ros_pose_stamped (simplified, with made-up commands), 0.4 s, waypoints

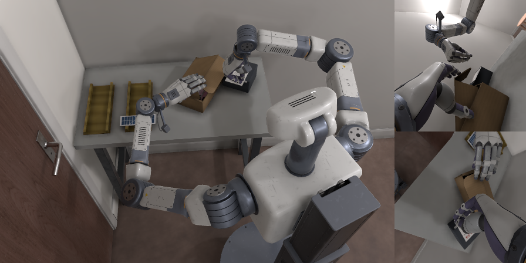R 544 -115 956, -7 -46 -88, 44 78 -44, 0, tips 16 44 123, 25 52 125, 6 50 125, -10 41 60, -22 41 55. L 604 60 914, 37 -73 -57, 28 68 -68, 96, tips 14 12 121, 21 -97 126, 4 -107 125, -13 -107 122, -28 -103 103. Base. Camera -284 435 2049, 52 -22 -83, -44 -90 -4
right_pose: {position: {x: 0.5440, y: -0.1147, z: 0.9555}, orientation: {x: 0.227, y: 0.944, z: -0.239, w: 0.022}}
right_gripper: {position: 0.0000}
right_thumb: {thumb_x: 0.0164, thumb_y: 0.0437, thumb_z: 0.1231}
right_index: {index_x: 0.0247, index_y: 0.0520, index_z: 0.1253}
right_middle: {middle_x: 0.0062, middle_y: 0.0499, middle_z: 0.1251}
right_ring: {ring_x: -0.0103, ring_y: 0.0412, ring_z: 0.0600}
right_little: {little_x: -0.0218, little_y: 0.0405, little_z: 0.0547}
left_pose: {position: {x: 0.6044, y: 0.0600, z: 0.9144}, orientation: {x: 0.052, y: 0.886, z: -0.400, w: 0.230}}
left_gripper: {position: 0.0960}
left_thumb: {thumb_x: 0.0144, thumb_y: 0.0118, thumb_z: 0.1212}
left_index: {index_x: 0.0207, index_y: -0.0973, index_z: 0.1258}
left_middle: {middle_x: 0.0038, middle_y: -0.1069, middle_z: 0.1252}
left_ring: {ring_x: -0.0128, ring_y: -0.1066, ring_z: 0.1220}
left_little: {little_x: -0.0275, little_y: -0.1031, little_z: 0.1029}
base: {forward: 0.0000, left: 0.0000, turn_left: 0.000}

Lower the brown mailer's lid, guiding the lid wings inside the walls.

right_pose: {position: {x: 0.5440, y: -0.1148, z: 0.9546}, orientation: {x: 0.226, y: 0.943, z: -0.243, w: 0.022}}
right_thumb: {thumb_x: 0.0163, thumb_y: 0.0465, thumb_z: 0.1221}
right_index: {index_x: 0.0241, index_y: 0.0496, index_z: 0.1247}
right_middle: {middle_x: 0.0062, middle_y: 0.0492, middle_z: 0.1248}
right_ring: {ring_x: -0.0105, ring_y: 0.0416, ring_z: 0.0593}
right_little: {little_x: -0.0208, little_y: 0.0407, little_z: 0.0542}
left_pose: {position: {x: 0.5856, y: 0.0538, z: 0.9119}, orientation: {x: -0.031, y: 0.887, z: -0.380, w: 0.261}}
left_gripper: {position: 0.0955}
left_thumb: {thumb_x: 0.0148, thumb_y: 0.0127, thumb_z: 0.1233}
left_index: {index_x: 0.0206, index_y: -0.0934, index_z: 0.1271}
left_middle: {middle_x: 0.0040, middle_y: -0.1064, middle_z: 0.1252}
left_little: {little_x: -0.0279, little_y: -0.1039, little_z: 0.1029}
base: {forward: 0.0000, left: 0.0001, turn_left: 0.000}
